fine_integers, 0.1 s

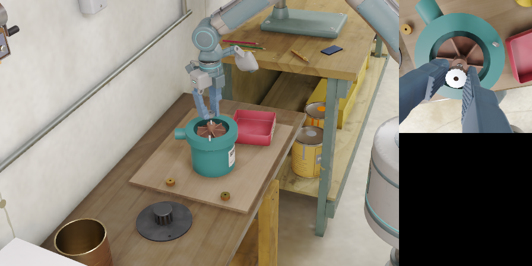R 618 141 205, -1 -1 -100, -38 -92 1, 24. Base. Camera -57 1294 1017, 45 -70 -55, -86 -50 -6
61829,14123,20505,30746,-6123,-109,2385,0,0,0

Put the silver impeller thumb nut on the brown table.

60707,16218,22390,30209,-8385,-128,0,4,-6,-3
